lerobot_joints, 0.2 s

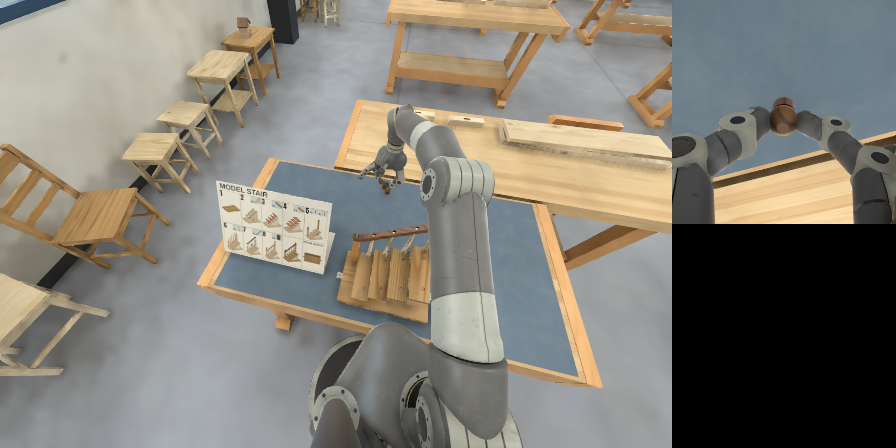R joints -34 62 7 51 -29 79 -75, 644 451 149, 0 0 -100, -6 100 0, 18, tips 0 -22 175, 30 101 173, 0 19 177, -30 103 173. Torso joints 871. Base. Camera -5 200 866, 42 33 -84, 62 -78 0
{"j1.pos": -34.3, "j2.pos": 62.1, "j3.pos": 7.5, "j4.pos": 51.2, "j5.pos": -29.3, "j6.pos": 79.2, "j7.pos": -75.3, "grip.pos": 12, "thumb_x.pos": 0.0, "thumb_y.pos": -22.4, "thumb_z.pos": 175.0, "index_x.pos": 30.3, "index_y.pos": 101.4, "index_z.pos": 173.1, "middle_x.pos": 0.0, "middle_y.pos": 18.9, "middle_z.pos": 176.8, "ring_x.pos": -30.3, "ring_y.pos": 103.1, "ring_z.pos": 173.3, "t1.pos": 870.6, "forward.pos": 0.0, "left.pos": 0.0, "turn_left.pos": 0.0}

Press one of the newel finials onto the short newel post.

{"j1.pos": -35.5, "j2.pos": 55.9, "j3.pos": 8.3, "j4.pos": 53.7, "j5.pos": -31.9, "j6.pos": 84.6, "j7.pos": -82.4, "grip.pos": 2, "thumb_x.pos": 0.0, "thumb_y.pos": 4.7, "thumb_z.pos": 162.6, "index_x.pos": 30.3, "index_y.pos": 96.0, "index_z.pos": 176.0, "middle_x.pos": 0.0, "middle_y.pos": -21.0, "middle_z.pos": 154.8, "ring_x.pos": -30.3, "ring_y.pos": 107.4, "ring_z.pos": 170.4, "t1.pos": 870.5, "forward.pos": 0.0, "left.pos": 0.0, "turn_left.pos": 0.0}
